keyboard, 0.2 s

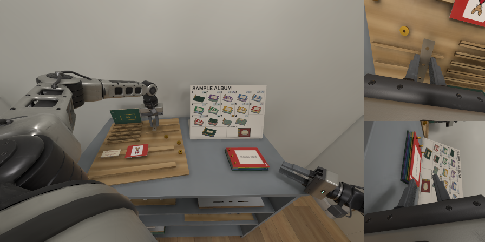R 406 438 269, -70 15 70, -22 -98 0, 36. L -153 424 530, 0 100 0, -99 0 -12, 22. Base. Camera 508, 0 60 80, 100 0 0

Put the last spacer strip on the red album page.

L> d44 r10 s23 e1 x4
